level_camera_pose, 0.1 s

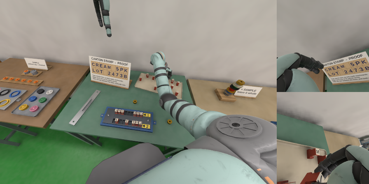R 232 489 539, 9 97 -24, 93 1 37, 13, tips 13 27 104, 20 52 105, 6 52 106. L -101 100 346, 0 100 0, 39 0 -92, 81, tips 13 10 103, 20 -89 104, 5 -89 105. Base. Head -23 47. Camera 571, 2 77 63, 100 -3 0
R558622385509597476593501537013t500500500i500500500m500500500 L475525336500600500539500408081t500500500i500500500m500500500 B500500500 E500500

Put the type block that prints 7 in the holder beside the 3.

R545617386517596477576502565000t502517494i499491497m499491497
